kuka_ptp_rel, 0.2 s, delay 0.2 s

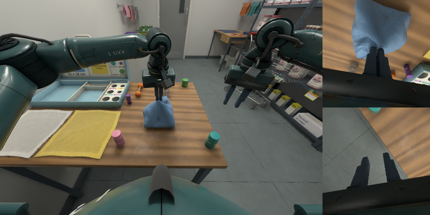R joints 103 58 -84 107 -75 102 -104, 421 -259 159, -2 5 -100, 41 91 4, 28. L joints 104 15 -91 89 -85 91 -101, 481 11 137, 16 0 -99, -10 99 -1, 3. Torso joints 274. Base. Head 0 42. Camera 113 0 409, 74 0 -67, 0 -100 0

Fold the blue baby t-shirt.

L: PTP_REL {A1 0.13, A2 0.88, A3 0.21, A4 6.36, A5 -0.46, A6 -0.52, A7 4.51}
L: GRIP(0.0)
